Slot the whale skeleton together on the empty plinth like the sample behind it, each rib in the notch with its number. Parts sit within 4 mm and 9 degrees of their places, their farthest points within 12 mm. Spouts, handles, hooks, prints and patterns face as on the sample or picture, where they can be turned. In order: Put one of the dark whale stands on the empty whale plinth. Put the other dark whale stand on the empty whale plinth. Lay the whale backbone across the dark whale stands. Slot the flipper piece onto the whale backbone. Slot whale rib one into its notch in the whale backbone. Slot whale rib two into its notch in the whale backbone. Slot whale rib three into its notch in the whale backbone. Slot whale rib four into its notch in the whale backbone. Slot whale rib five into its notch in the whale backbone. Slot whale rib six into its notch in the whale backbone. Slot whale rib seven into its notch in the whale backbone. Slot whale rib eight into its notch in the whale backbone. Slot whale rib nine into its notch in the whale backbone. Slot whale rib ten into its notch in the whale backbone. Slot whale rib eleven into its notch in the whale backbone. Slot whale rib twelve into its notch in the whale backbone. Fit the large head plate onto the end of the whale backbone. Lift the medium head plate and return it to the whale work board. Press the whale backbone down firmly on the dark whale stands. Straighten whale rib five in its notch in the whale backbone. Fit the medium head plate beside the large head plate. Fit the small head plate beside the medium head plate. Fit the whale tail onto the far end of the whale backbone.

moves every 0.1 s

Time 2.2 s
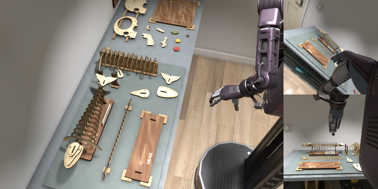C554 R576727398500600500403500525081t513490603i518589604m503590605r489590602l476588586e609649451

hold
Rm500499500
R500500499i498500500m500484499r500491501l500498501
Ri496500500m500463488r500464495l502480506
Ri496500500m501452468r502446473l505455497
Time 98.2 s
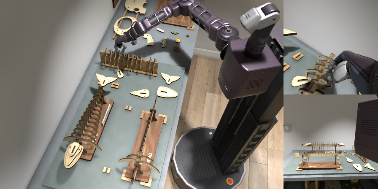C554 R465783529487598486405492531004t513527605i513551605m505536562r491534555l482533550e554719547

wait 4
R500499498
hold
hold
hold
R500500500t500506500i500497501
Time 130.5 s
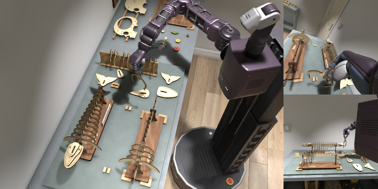C554 R493754462505598481425491434000t513533604i514545605m506538553r492535548l482534544e546713542

R515500446499485500500e470496475
R513499445499486500500e469495471
R512500445499486500500
R511500446499486500500
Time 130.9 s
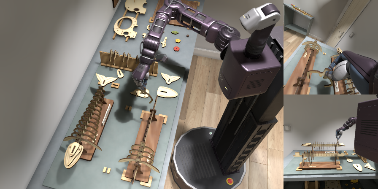C554 R498754439509598482440491420000t513533604i514545605m506538553r492535548l482534544e533711530

R512499445499486500500
R512499445500486500500
R511501445500486500500
R508504447499488500500e479501454
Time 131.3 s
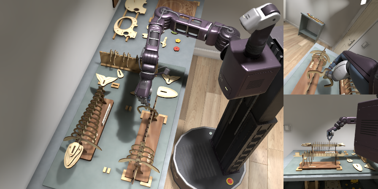C554 R502754417513598484458491410000t513533604i514545605m506538553r492535548l482534544e521712513

R505510449499491500500
R499517455499494501500
R494524460
R491527465
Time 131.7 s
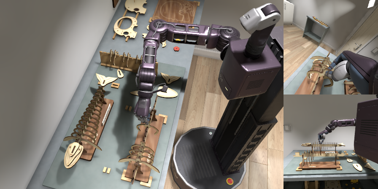C554 R501762398514598484465490407000t513533604i514545605m506538553r492535548l482534544e515716495

R491527469500500500500
R493521477
R495513485
R498506493
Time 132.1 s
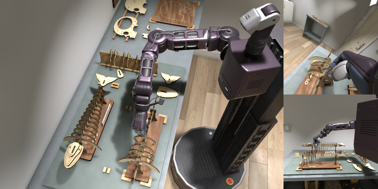C554 R498769390514598484465490407000t513533604i514545605m506538553r492535548l482534544e514722484

hold
hold
R501500499
hold
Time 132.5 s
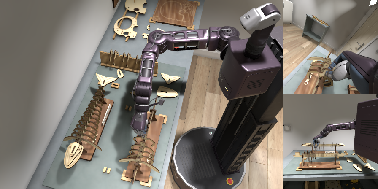C554 R497770390514598484465490407000t513533604i514545605m506538553r492535548l482534544e514722483

R501503499500499501500
R501506500
R501507500
R501505500
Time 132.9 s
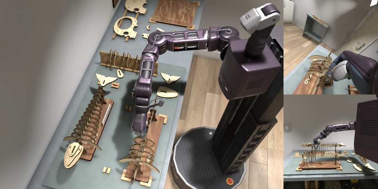C554 R497772390513598484466489407000t513533604i514545605m506538553r492535548l482534544e514723483

R501504499
R501504499
R502506499e500500499
R502506500
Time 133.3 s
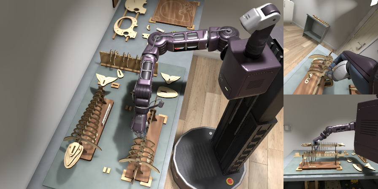C554 R497774390513598484466489407000t513533604i514545605m506538553r492535548l482534544e514724483

R501504500
R501503500
hold
hold
R501504499502499499500t503515494i503485493r499501499l500501499
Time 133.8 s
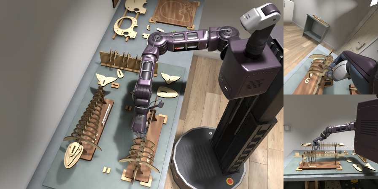C554 R497775390513598484466489407000t513533604i514545605m506538553r492535548l482534544e514724483

R501505499503499499500t503517493i503483492
R501506499t503518492i503482491
R501506499i503483492r500501500
R501507499501500500500
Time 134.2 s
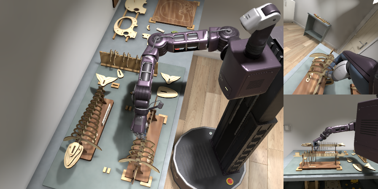C554 R497776390514598486466492406000t513534604i515544605m506538553r491535547l482535543e514725482

R501506500
R502506500
R501507499
R501508499
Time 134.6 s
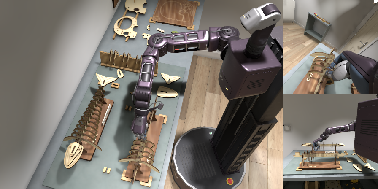C554 R498778390514598487466492406000t513534604i515544605m506538553r491536547l482535543e515726481

R501507499
hold
R501503500
hold
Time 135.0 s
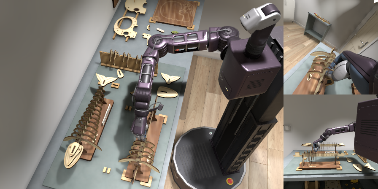C554 R497779390514598487466492406000t513534604i515545605m506538553r491536547l482535543e515726481

hold
R501502500t502509497i501490496
Rt500501500i500499500
R502501501t500498500i500502500
R502500502t500496500i500504500
Rt500496500i500503499
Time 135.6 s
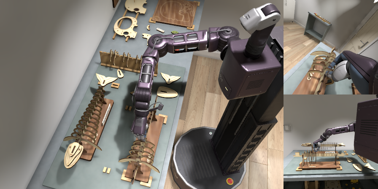C554 R498779390514598487466492406000t513532604i515548606m506538553r491536547l482535543e515726482

Rt500497500
hold
hold
R501493499
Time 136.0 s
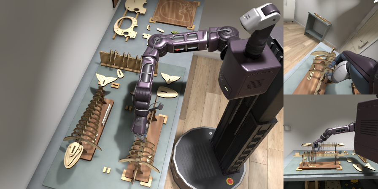C554 R498779391514598487466492406002t513529604i515550605m506538553r491536547l482535543e515726482

R501486501
R503476507500502500500
R504472517500504500500
R507479533500507500500t500499500i499501500m500499503r500500501l500499502e502481534
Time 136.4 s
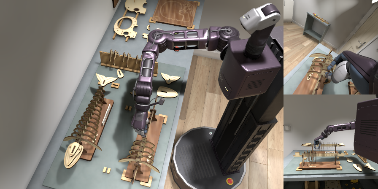C554 R498771394514598486464492407002t513530604i515550605m506538553r491536547l482535543e514721487

R508491546500510500500t500498500m500499506r500497503l500499503
R509498553500512500500i499502500m500499506r500498505l500498505
R509499553500512500500i499501500m500498504r500499503
R510500552500511500500t500499501m500499503r500500502l500500503
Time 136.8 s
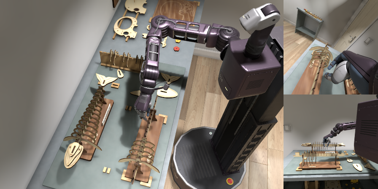C554 R501769412511598484451492413004t513528604i514551605m506536559r492534551l481533546e519718507

R510499552500511500500m500500502r500500502l501500501
R510499553500512500500l501500501
R509499553501512500500m500501501l501499502
R509500553501512500500m500501501r500500502l500500501e536497543
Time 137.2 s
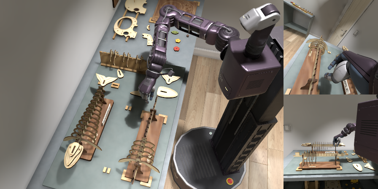C554 R505768437508598482435491424004t513527605i513552605m506536561r492534553l482533549e531719528

R509499552500512500500l500500501e540494541
R509499552500513500500r500500502
R509500551500515500500
R508501551501517500500
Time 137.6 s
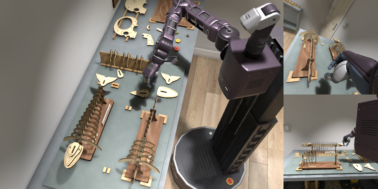C554 R508768459503598480422490438005t513527605i513552605m506537562r492534555l482533550e549718544

R508501550501518499500
R507501545500519500500
R506502540500519500500
R505503536500519500500
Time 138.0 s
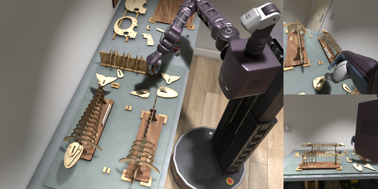C554 R511768479498598480408490462005t513527605i513552605m506537562r492534555l482533550e568717553

R504503534501520499500
R505503533501520499500
R504503532500519500500
R504503532500519500500
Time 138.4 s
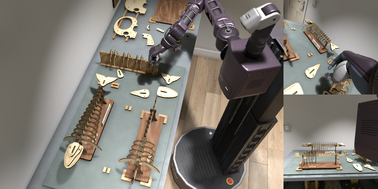C554 R512770494493598481401491489005t513527605i513552605m506537562r492534556l482533550e581715556

R504503532500519500500
R505503532501520500500
R504503531501519500500
R504507529500518500500e516503501
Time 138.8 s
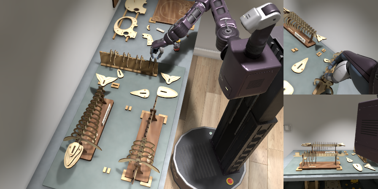C554 R514771508488598484402491517005t513527605i513552605m506537562r492534556l482533550e590714557

R503513525500515500500e512504501
R502520515500509500500e501504501
R500524505501504499500
R499522499
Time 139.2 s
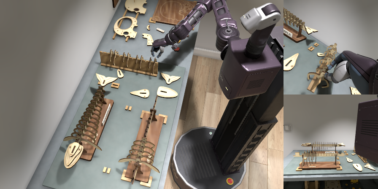C554 R515778515486598486405491531005t513527605i513552605m506537562r492534556l482533550e591715557

R499517499
R500509499
R501503499
hold
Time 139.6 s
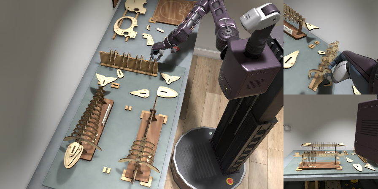C554 R515783515486598486405491531005t513527605i513552605m506537562r492534556l482533550e589716557

hold
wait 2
R499500499
R498500499
hold
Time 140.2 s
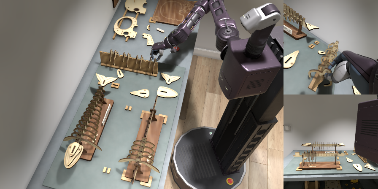C554 R515783515486598486405491531005t513527605i513552605m506537562r492534556l482533550e588716557

hold
hold
R500501499t500506500i500496501
R499502499
Ri501495500
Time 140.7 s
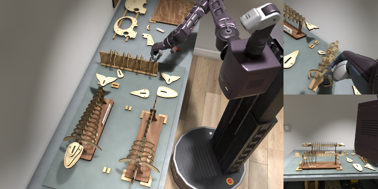C554 R514784515486598486405491531000t513532605i513549606m506537562r492534556l482533550e588716557

Rt500506500i501492499
Rt500502499i501495499
Rt500507497i501492497m500500499r500500499l500500499
Rt501511495i502488495m500500497r500500497l501500498
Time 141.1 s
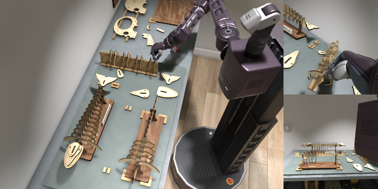C554 R514784515486598486405491531000t512531605i514544606m506537562r492534555l482533549e588716557

R500499499t502514495i502491496
R500494499m500500497l501500498
R500487499t502513496i501494497m500500497r500500498l501500498
R500478499i501493496r500500498
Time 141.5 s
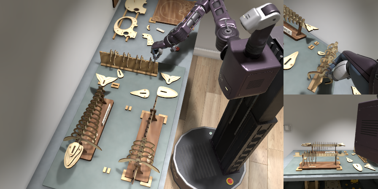C554 R514780515486598486405491531000t512531605i515543605m506537558r492534552l483533547e589715557

R500470499
R500460498t502514495m500500497r500500498l500500498e516498500
R500453497500499500500
R499454490500495500500t502511496i501490496r500500498l500500498
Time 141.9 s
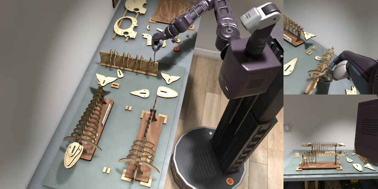C554 R514763515486598486405491530000t512534604i515546605m506537555r492533550l482533545e594714557

R498463481500490500500t502510496i501489496m500501498r500501498
R496478472500485500500
R495491468500482500500
R495499466500481500500
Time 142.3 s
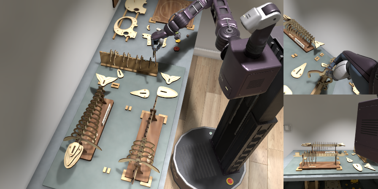C554 R513755503490598484401491509000t513534604i514546606m506538553r492534548l482533544e590713557

R495500466500481500500
R496500466500481500500t503510496r500501499l500501499
R496500466499481500500
R496500466499480500500
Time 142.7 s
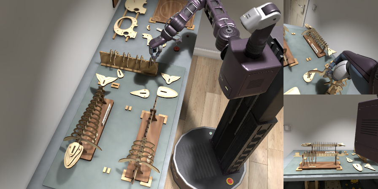C554 R511755490495598481402491481000t513534604i514546606m506538553r492535548l482534543e580714556

R495500466500481500500
R495500464500481500500r499501499l500501500
R496500463500481500500
R496500460500481500500
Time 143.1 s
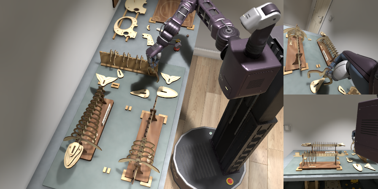C554 R510755475501598481411492455000t513534604i514546606m506538553r491536547l482535543e567715553

R496499457499481501500
R496499453499481500500e458501480
R496500449500481500500e454499473
R496500447500482500500
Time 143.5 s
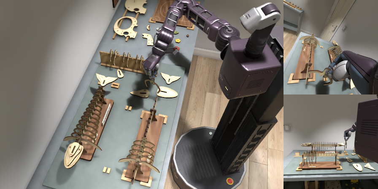C554 R508755455506598481427491432000t513534604i514546606m506538553r491536547l482535543e548715544

R496500446499483500500
R496500447499484501500
R497499447499485501500
R497499446499485500500
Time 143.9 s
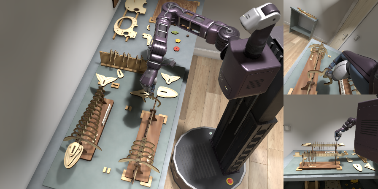C554 R506755433510598482445491417000t513534604i514546606m506538553r491536547l482535543e531716528

R497500447499485500500e470500454
R496504448499486500500e474500453
R495508450499488501500
R493515455500492501500
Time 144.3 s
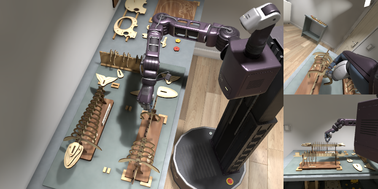C554 R504758412513598484462490408000t513534604i514546606m506538553r491536547l482535543e519717508

R491521460500496500500
R491525465
R491525470
R493520478
